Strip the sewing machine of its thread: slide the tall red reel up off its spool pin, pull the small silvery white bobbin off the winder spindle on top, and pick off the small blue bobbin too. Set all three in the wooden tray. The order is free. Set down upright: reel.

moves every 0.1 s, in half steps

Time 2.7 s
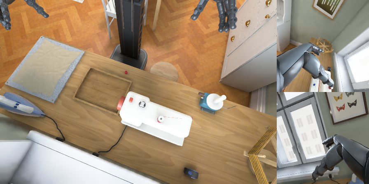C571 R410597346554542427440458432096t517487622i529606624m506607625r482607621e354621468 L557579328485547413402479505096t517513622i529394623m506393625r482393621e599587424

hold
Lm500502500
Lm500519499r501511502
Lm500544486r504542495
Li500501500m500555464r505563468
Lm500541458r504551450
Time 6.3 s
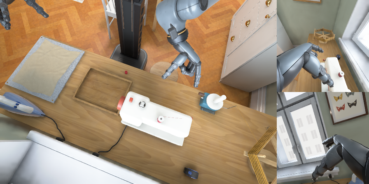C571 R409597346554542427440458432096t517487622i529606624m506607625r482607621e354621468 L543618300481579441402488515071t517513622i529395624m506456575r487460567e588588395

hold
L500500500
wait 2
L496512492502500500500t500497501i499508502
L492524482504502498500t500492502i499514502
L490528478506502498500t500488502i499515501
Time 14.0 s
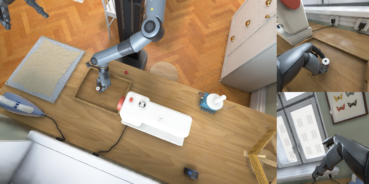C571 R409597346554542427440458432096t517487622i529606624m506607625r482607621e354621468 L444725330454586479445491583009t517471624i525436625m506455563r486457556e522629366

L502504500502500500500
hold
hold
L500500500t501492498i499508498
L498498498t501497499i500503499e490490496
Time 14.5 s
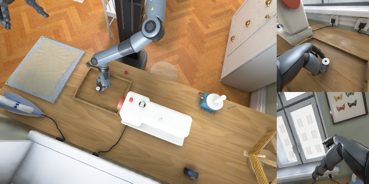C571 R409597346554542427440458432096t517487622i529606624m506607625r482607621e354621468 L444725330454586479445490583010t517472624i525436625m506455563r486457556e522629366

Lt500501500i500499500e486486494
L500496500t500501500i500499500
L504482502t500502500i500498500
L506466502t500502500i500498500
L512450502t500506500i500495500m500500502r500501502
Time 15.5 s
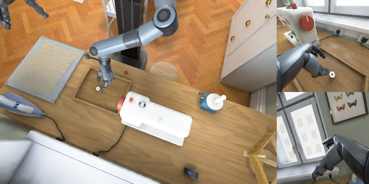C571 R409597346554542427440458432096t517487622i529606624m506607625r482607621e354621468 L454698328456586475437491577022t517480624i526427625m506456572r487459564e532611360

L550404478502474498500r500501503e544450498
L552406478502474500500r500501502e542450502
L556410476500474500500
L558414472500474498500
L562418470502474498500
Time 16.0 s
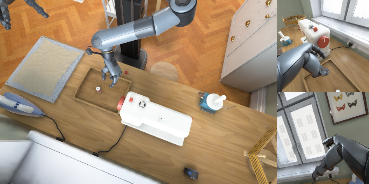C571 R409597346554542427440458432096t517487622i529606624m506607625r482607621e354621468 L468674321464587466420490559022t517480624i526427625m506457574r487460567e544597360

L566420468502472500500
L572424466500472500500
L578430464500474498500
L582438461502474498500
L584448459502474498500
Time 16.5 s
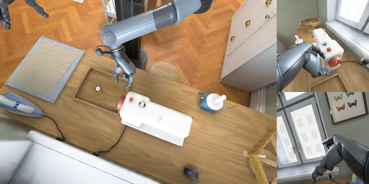C571 R409597346554542427440458432096t517487622i529606624m506607625r482607621e354621468 L487656312473588460409490540022t517480624i526427625m506457574r487460567e557587365

L586458459500474500500
L586466459500476500500
L580478461500478498500
L570488466500480498500
L556496474500484500500
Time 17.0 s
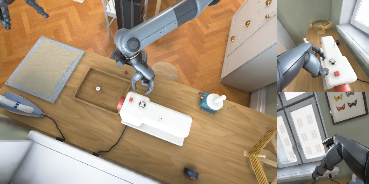C571 R410597346554542427440458432096t517487622i529606624m506607625r482607621e354621468 L509648301483588455402491519022t517480624i526427625m506457574r487460567e565583371

L542498480500488500500
L524500490
hold
hold
hold
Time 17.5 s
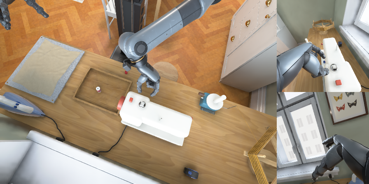C571 R409597346554542427440458432096t517487622i529606624m506607625r482607621e354621468 L515648299485588455401491514022t517480624i526427625m506457574r487460567e567583372

hold
L496518486
L492536474t500496500i500503500
L490548468t500494500i499505500
L490548466t500494500i499506500
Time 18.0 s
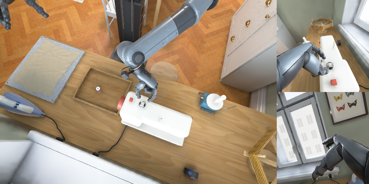C571 R409597346554542427440458432096t517487622i529606624m506607625r482607621e354621468 L513656293485588455401491514016t517476624i526431625m506457574r487460567e563587369

L492540472t500495500i499506500
L494528480t500495500i499506500
L496514492t500496500i500506500
Lt500495500i499506500
L500500500t500495500i499507500
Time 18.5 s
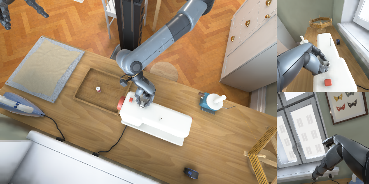C571 R410597346554542427440458432096t517487622i529606624m506607625r482607621e354621468 L512661290485588454401491514007t517470624i525437626m506457574r487460567e559590367

Lt500498499i500504499
Lt500495498i499507497r500500499
Lt501490497i499510496m500500497r500500497
Lt501488497i499512496
Lm500500497r500500497
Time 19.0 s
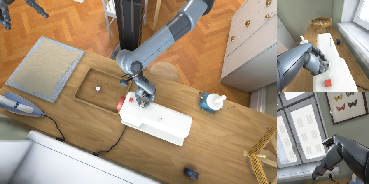C571 R410597346554542427440458432096t517487622i529606624m506607625r482607621e354621468 L512661290485588454401491514005t516469623i525438625m506457572r487460564e559590367

L498500500m500500497r500500497
L498488500t502490497m500500497r500500497
L498472502m500500497r500500497
L498458508t502494499i499509497m500500497r500500497
L498454520t502496499i500506498m500500497r500499498
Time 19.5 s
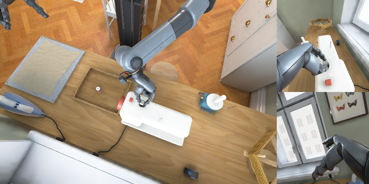C571 R409597346554542427440458432096t517487622i529606624m506607625r482607621e354621468 L512656290485588454401491514005t516469623i525439625m506457568r487460560e560588367

L492474542500506500500m500499498
L486504564500514500500m500499500r500499500
L480528578500522500500r500499501
L477542582500524500500t502493498i500506498e520496516
L471554580502526500500t502492498i500507498
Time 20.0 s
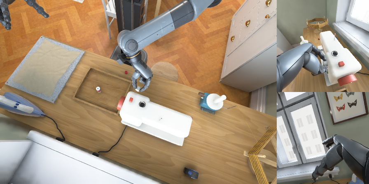C571 R410597346554542427440458432096t517487622i529606624m506607625r482607621e354621468 L507659310478588457405491531006t517470623i525439625m506456566r487458559e567585372

L462558572502526500500t502491498i499509497m500500499r500499499
L456564564500526500500t502490498i499510497m500500498r500499498
L450568556500526500500t502489497i499511496r500499498
L444572548502526500500t501493499i499508498m500500498
L440574540502526500500t502495499i500505498m500500501r500501500
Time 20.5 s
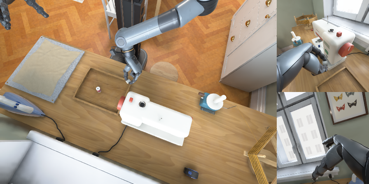C571 R410597346554542427440458432096t517487622i529606624m506607625r482607621e354621468 L495675324469588464414491551006t516470623i525439625m506455564r486457557e564592369

L436574532500526500500r500501501
L436574526500526500500t502494498i499506498m500500502r500501502
L434574520500526500500t501493498i499507498r500500501
L432576516500526500500t501491498i499508498
L432576514500526502500i499509497m500500499r500499499
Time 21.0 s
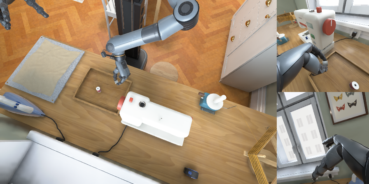C571 R409597346554542427440458432096t517487622i529606624m506607625r482607621e354621468 L475698332461588474431491572006t516470623i525439625m506456566r487458559e551606364

L434576512500526502500t502490498i499510497m500500498r500499498
L440578512500526500500t503489497i499511496
L446578510498522500500m500500498e446546498
L458576510500514500500r500500499
L470568506
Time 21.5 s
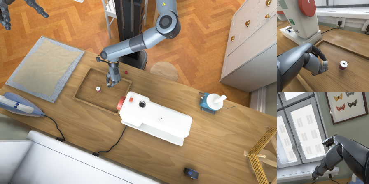C571 R409597346554542427440458432096t517487622i529606624m506607625r482607621e354621468 L460719335456588481445491583006t516470623i525440625m506455563r486457557e537619363

L484558502
L494548500
L500534502
L500522500t502492498i499508497
L500510500t501497499i500503499
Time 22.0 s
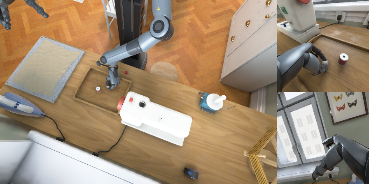C571 R409597346554542427440458432096t517487622i529606624m506607625r482607621e354621468 L459729335456588481445491583006t516470623i525439625m506455563r486457556e531627365

Lt500501500i500499500
Lt500501500i500499500
Lt500502500i500498500
Lt500502500i500498500
Lt500506500i500494500m500500502r500501502
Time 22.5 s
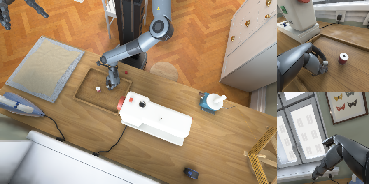C571 R409597346554542427440458432096t517487622i529606624m506607625r482607621e354621468 L459729336456588481445491583010t516473624i525436625m506455563r486457556e531627365

Lt501508500i501491500m500500506r500501505
Lr500503506
Lm500500506r500502506
Lt500501500m500500505r500501505
Lm500501505
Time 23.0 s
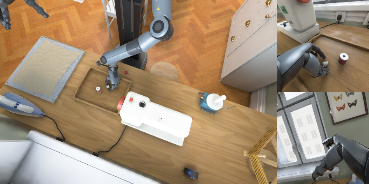C571 R409597346554542427440458432096t517487622i529606624m506607625r482607621e354621468 L459729336456588481445491583022t517480624i526428625m506456571r487460564e531627365

Lr500500502
Lm500500502
Lr500500501
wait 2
L504480502
L508462502
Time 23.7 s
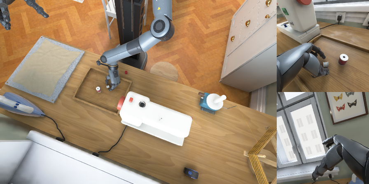C571 R409597346554542427440458432096t517487622i529606624m506607625r482607621e354621468 L459726336456588481445490583022t517480624i526428625m506456575r487460567e532626365

L518448500
L532442496498498500500
L554444490498496500500
L576452482500492500500
L588462475500488502500
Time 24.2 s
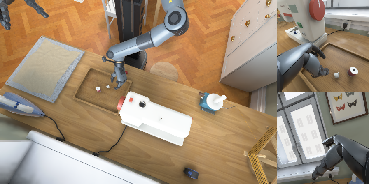C571 R409597346554542427440458432096t517487622i529606624m506607625r482607621e354621468 L470714334457588479442491581022t517480624i526428625m506456575r487460567e545615363

L594468471500486502500
L596472471500486500500
L596472471500484500500
L596476469500484500500
L596478465498486500500
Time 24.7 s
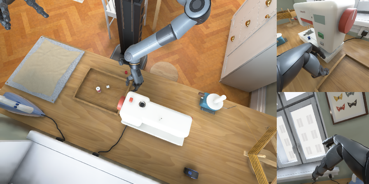C571 R409597346554542427440458432096t517487622i529606624m506607625r482607621e354621468 L496706325459587473432491572022t517480624i526428625m506456575r487460567e563604369

L596480465498486500500
L596482463500486502500e540462528
L594484461500484502500
L594486457500484500500
L594492455500486500500
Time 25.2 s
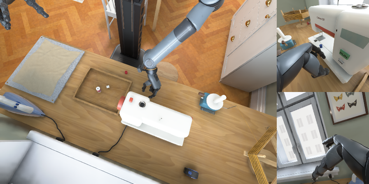C571 R409597346554542427440458432096t517487622i529606624m506607625r482607621e354621468 L525701313463587466422490561022t517480624i526428625m506456575r487460567e574595377

L594496451498486500500
L588502449498486500500
L580506449500486502500
L568510452500486500500
L556514456500488500500
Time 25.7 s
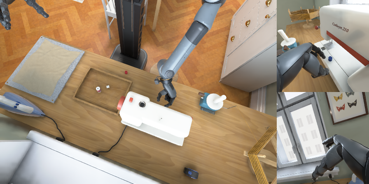C571 R410597346554542427440458432096t517487622i529606624m506607625r482607621e354621468 L546703300467586462414490551022t517480624i526428625m506456575r487460567e576595379

L542516464498492500500
L530514472498494500500
L514508484
hold
L500500502
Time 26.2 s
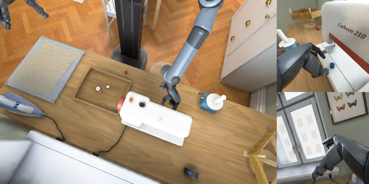C571 R409597346554542427440458432096t517487622i529606624m506607625r482607621e354621468 L551705295468586460413490548022t517480624i526428625m506456575r487460567e575598378

hold
hold
hold
L494512490e486504486
L486526482t500497500i500503500e472518476
L482532476t500495500i500505500e472530478
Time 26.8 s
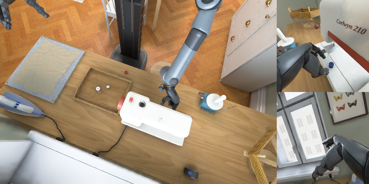C571 R410597346554542427440458432096t517487622i529606624m506607625r482607621e354622467 L551707294468586460413490548022t517480624i526428625m506456575r487460567e572599375

L484532476t500495500i500505500
L486528482t500496500i500505500
L490516486t500496500i500505500
L496508494t500496500i500505500
Lt500496500i500506500
